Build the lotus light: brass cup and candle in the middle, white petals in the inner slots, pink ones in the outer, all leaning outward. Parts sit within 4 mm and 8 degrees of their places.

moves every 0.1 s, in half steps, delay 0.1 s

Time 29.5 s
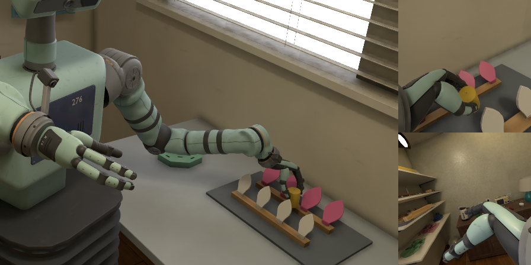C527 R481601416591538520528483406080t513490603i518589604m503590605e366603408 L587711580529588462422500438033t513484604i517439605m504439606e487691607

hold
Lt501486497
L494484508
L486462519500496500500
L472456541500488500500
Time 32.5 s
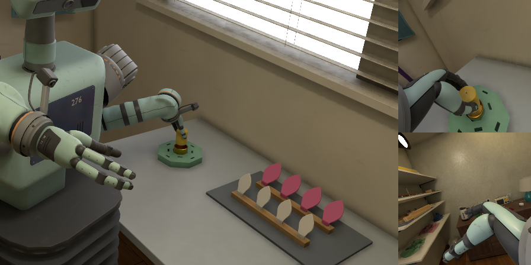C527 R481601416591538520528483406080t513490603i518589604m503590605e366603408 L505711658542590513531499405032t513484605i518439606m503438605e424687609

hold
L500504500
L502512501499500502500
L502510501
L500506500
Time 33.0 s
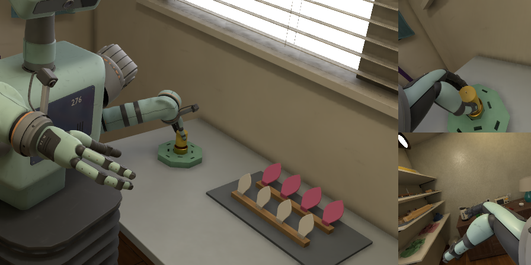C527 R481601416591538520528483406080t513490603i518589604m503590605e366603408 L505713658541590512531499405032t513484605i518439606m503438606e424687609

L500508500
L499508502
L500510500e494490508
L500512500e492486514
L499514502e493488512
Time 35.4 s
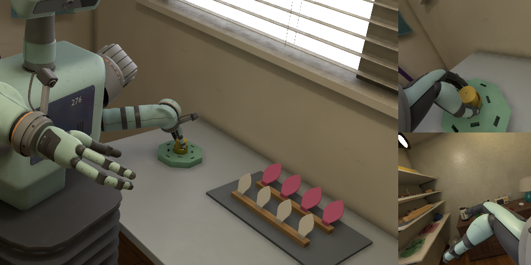C527 R481601416591538520528483406080t513490603i518589604m503590605e366603408 L505720658541590512531499405047t513490605i518431606m503431605e422685612

L498426493496510502500t500496500i500503500m500503500e494482518
L531420475488526506500t500491500i500508500m500509500e516478542
L569434457482544511500t500487500i500512500m500512500e548480563
L593458444481554516500t500488500i500512500m500513500e573482569
L602480436481558519500t500498499i500503499m501502499
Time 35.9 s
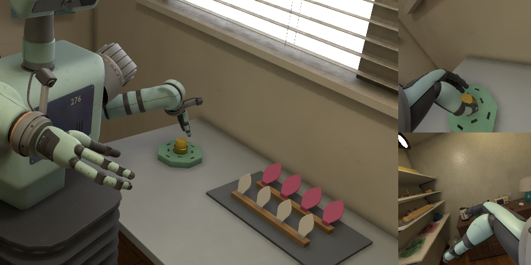C527 R480601416591537520528483406080t513490603i518589604m503590605e366603408 L512705652538593497512492401033t513483605i518438606m503438606e426681620

L605490428482558521500t501490497i499508498m501504498
L604492423483558523500t500497500i500504500m500503500
L599490419485560524500t500498501i500503501
L595486416488560526500t500503501i500498501m500499501
L593484412491558526500t501490497i500507498m500504499
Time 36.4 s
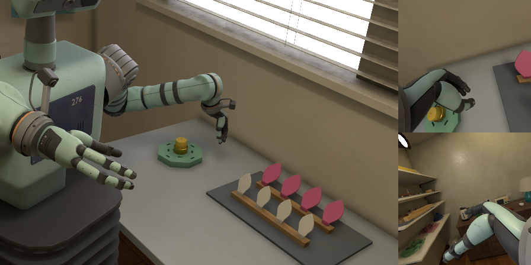C527 R481601416591538520528483406080t513490603i518589604m503590605e366603408 L539702632508595469462474411015t513475604i518447605m503446605e455675634

L591484408494556525500t500499500i500501500m500501500e636468494
L581488408498552523500e625474478
L563496415500542517500e604480470
L528520441500526510500e551504471
L497538468e505526479
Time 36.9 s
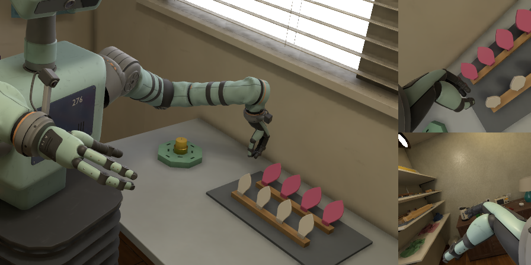C527 R481601416590538520528483406080t513490603i518589604m503590605e366603408 L560700608470591471433458439013t513473604i518448605m503447605e489667633

L487530488
L492510497498500499500
L497498500
hold
L498502499
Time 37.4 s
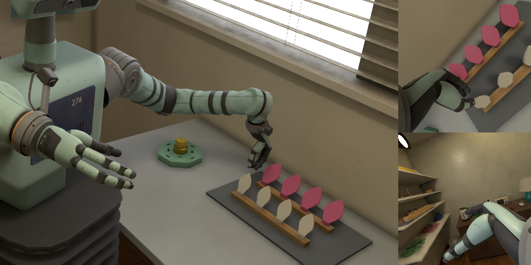C527 R481601416591538520528483406080t513490603i518589604m503590605e366603408 L559705603467590472430457442014t513474604i518448606m503447605e490670630

L492518494
L486532489
L484536488500500500500
L483534490
L486528492e487522488
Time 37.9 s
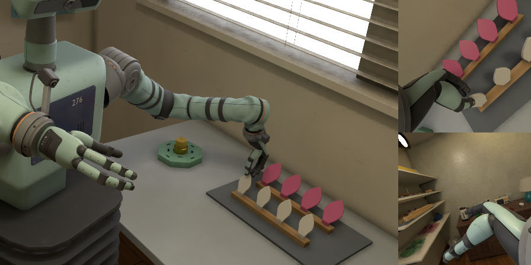C527 R481601416591538520528483406080t513490603i518589604m503590605e366603408 L557712601467590472431457442014t513474604i518448606m503447605e487674629

L490520493
L494508495
hold
hold
Lt500498500i500504500m500503500
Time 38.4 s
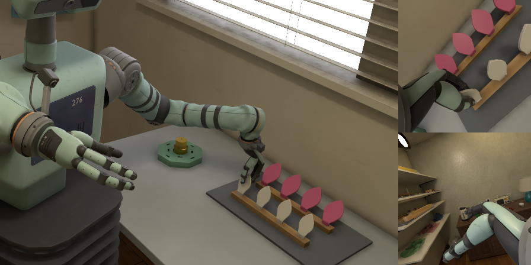C527 R481601416591538520528483406080t513490603i518589604m503590605e366603408 L555717600467590473430457442014t513474604i518448606m503447605e485677627

Lt500495500i500506500m500505500
Li500506500m500505500
Lt500495500i500506500m500505500
Lt500495500i500506500m500505500
Lt500499500i500503500m500506500
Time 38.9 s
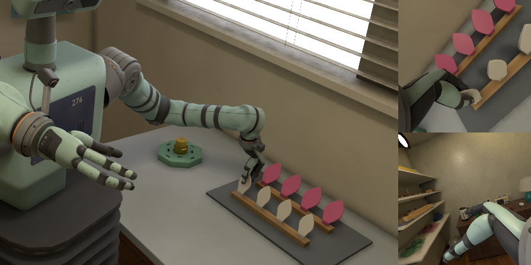C527 R481601416591538520528483406080t513490603i518589604m503590605e366603408 L555717600467590472431457442003t513469605i518454606m503453606e485677627

Lt500498499i500504498m500501499
Lm500499499
hold
L499488502i500501500
L499478502
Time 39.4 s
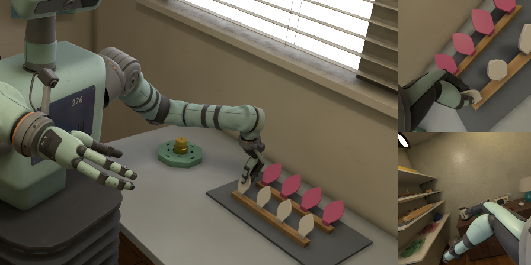C527 R481601416591538520528483406080t513490603i518589604m503590605e366603408 L555717600467590472431457442003t513470605i518456605m503454605e485677627

L499468502
L500462500
L502456501
L500456503
L499472502
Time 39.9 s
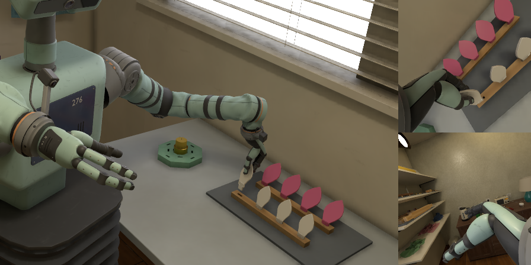C527 R481601416591538520528483406080t513490603i518589604m503590605e366603408 L556708600467590473430457442003t513470605i518455606m503453605e487673630

L499488502e501500498
hold
hold
hold
hold
L494458505500498500500
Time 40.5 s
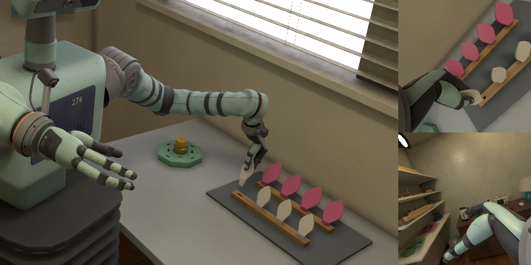C527 R481601416590538520528483406080t513490603i518589604m503590605e366603408 L556706600467590472431457442003t513470605i518455606m503453605e488671631

L487424515500492500500
L470424540501482498500e482440544
L451442566504474498500e452452544
L439464582504470498500e429470539
L435482591503468500500e419486529
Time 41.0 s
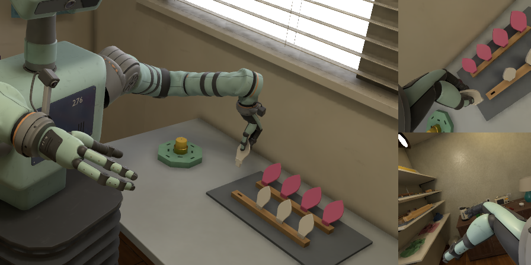C527 R481601416591538520528483406080t513490603i518589604m503590605e366603408 L550691608472591470438459433003t513470605i518455606m503453605e483659640

L434494593503466500500e415498521
L433498595506466499500e413504513
L433498595506466499500e418502507
L434498593504466501500e423500503
L431500593504468501500e430502498
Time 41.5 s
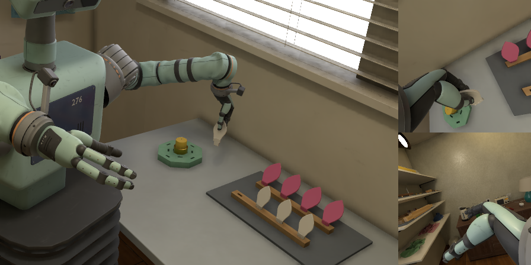C527 R481601416591538520528483406080t513490603i518589604m503590605e366603408 L533689633484592466460462416003t513470605i518455606m503453605e460659644

L431500593504468501500e435502494
L433500595504466501500e443506490
L434504593507466500500e450508488
L435518588507466500500e456518482
L439534582504468501500e469530477
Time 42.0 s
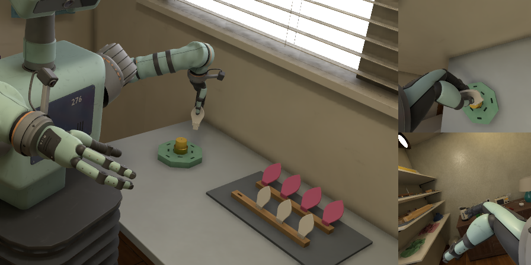C527 R481601416591538520528483406080t513490603i518589604m503590605e366603408 L515690658495594466488465407003t513470605i518455606m503453605e443660642

L455562561503472502500e485548469
L474584535503478502500e497558463
L487580515504488501500e503552465
L495562504e503538472
L498534499502498501500
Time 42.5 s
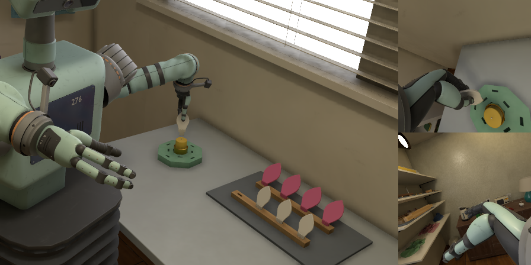C527 R481601416591538520528483406080t513490603i518589604m503590605e366603408 L505706672502595467509467406003t513470605i518455606m503453605e439671635

L500510497
hold
hold
L500506500
L500512500503500500500
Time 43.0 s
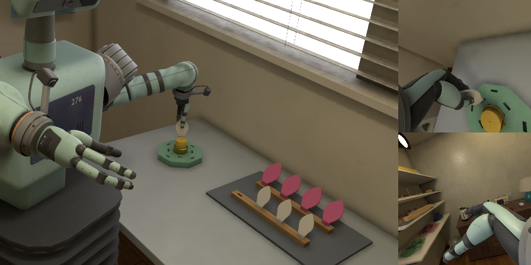C527 R481601416591538520528483406080t513490603i518589604m503590605e366603408 L505711672502595468510468406003t513470605i518455606m503453605e440674633

L500510500
L500506500
L500504500
L501504498
L501506498
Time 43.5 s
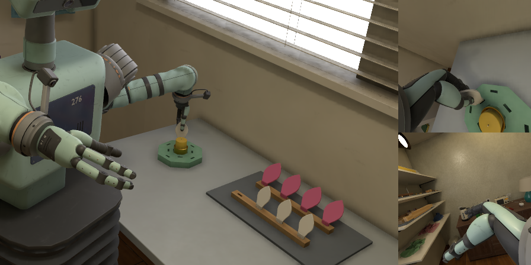C527 R481601416591538520528483406080t513490603i518589604m503590605e366603408 L505714672502595469510469405003t513470605i518455606m503453605e440675632

L498508499
L498508499
L500508500
L500506500
L500504500
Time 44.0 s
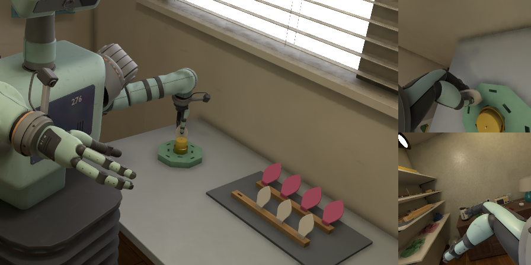C527 R481601416591538520528483406080t513490603i518589604m503590605e366603408 L505716672502595469510469405003t513470605i518455606m503453605e440676631

hold
hold
hold
Lt501499500
Lt500499500i500501500
Lt500501500i500499500m500499500
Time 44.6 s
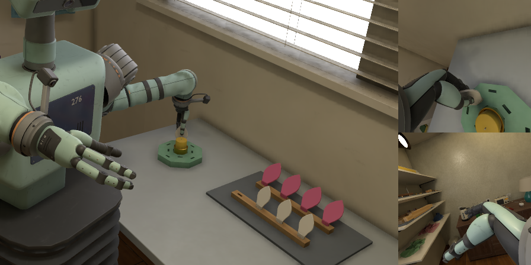C527 R481601416591538520528483406080t513490603i518589604m503590605e366603408 L505717672502595469510469405003t513470605i518455606m503453605e440677631

Lt500502500i500498500m500498500
Lt500503500i500497500m500497500
Lt500503500i500492501m500496500
Lt500504499i500489499m500496500
Lt500502500i500491499
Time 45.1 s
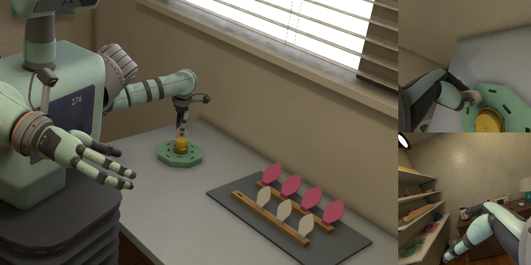C527 R481601416591538520528483406080t513490603i518589604m503590605e366603408 L505717672502595469510469405009t513473605i518454607m503450605e440677631

Lt500501500
Lt500499500i500498499
hold
Li500501500
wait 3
L512466514
L528436523500502500500
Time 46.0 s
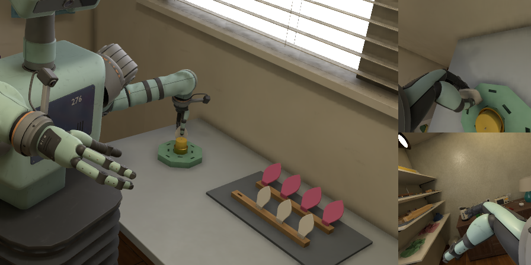C527 R481601416591538520528483406080t513490603i518589604m503590605e366603408 L505717672502595469510469405014t513474604i518448605m503448605e440677631

L554440505498508499500
L579456481498514499500
L590474462497520500500e569494514
L594484450497526500500e571500505
L592488443496528499500e569498501
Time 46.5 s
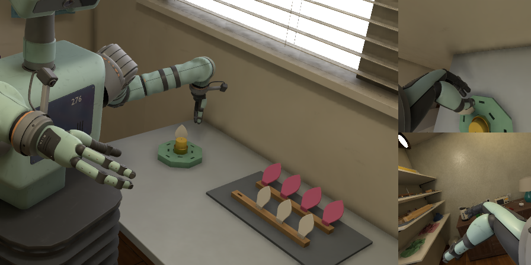C527 R481601416591538520528483406080t513490603i518589604m503590605e366603408 L522705671499595468500468405014t513474604i518448605m503448605e453671638

L587488440496528499500e567498497
L580488435496526499500e565500493
L578488428496526499500e563500489
L574488423496528499500e561498485
L569488419496528499500e559498484
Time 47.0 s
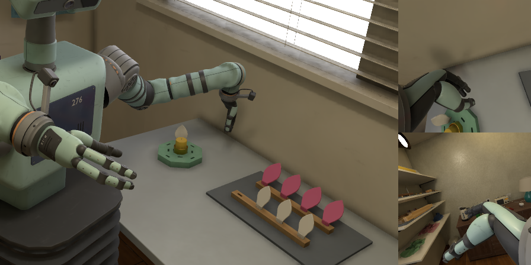C527 R481601416591538520528483406080t513490603i518589604m503590605e366603408 L545703654490593466476464410014t513474604i518448605m503448605e472671637

L563488418497528500500e557498483
L557490413497526500500e555500479
L553488408496526499500e553500475
L547488406494528501500e552498474
L541488404494528501500e551500471
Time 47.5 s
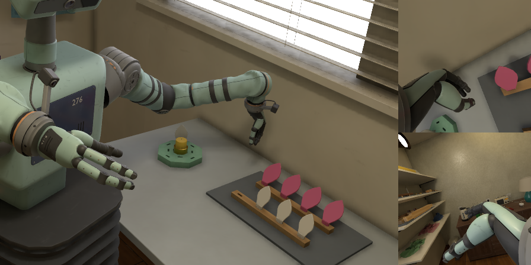C527 R481601416591538520528483406080t513490603i518589604m503590605e366603408 L563701630480592468454462420014t513474604i518448605m503448605e488670631

L535488402494526501500e548500468
L530488398496526502500e545500466
L525490399497526500500e545502463
L518496399497524500500e539506461
L511504404496518502500e531510461
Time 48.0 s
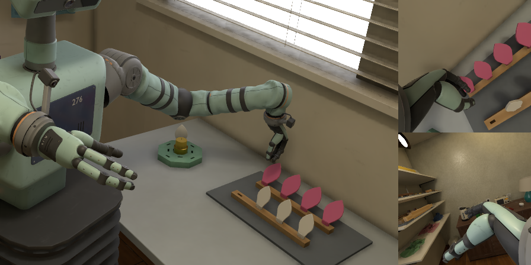C527 R481601416590538520528483405080t513490603i518589604m503590605e366603408 L572699603470591471436459435014t513474604i518448605m503448605e502670622

L497524433497510500500
L485540467498504499500
L487528488
hold
hold
